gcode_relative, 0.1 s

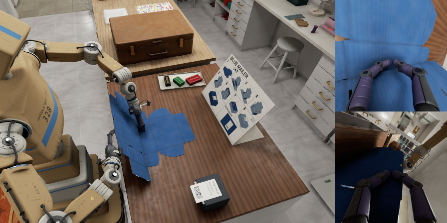R 352 -137 1028, 22 97 -11, -44 20 87, 5, tips 0 -11 146, 0 10 147. L 485 -31 881, 15 -53 -84, 14 -83 55, 4, tips 0 11 146, 0 -9 146. Base. Camera 395 -787 1865, 19 64 -75, 96 -28 1

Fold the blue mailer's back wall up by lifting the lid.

T1 G91 G1 X-16.5 Y-4.8 Z-18.4 A0.3 B-5.3 C0.8 S4.6
T2 G91 G1 X0.0 Y0.0 Z0.0 A0.0 B0.0 C0.0 S24.1
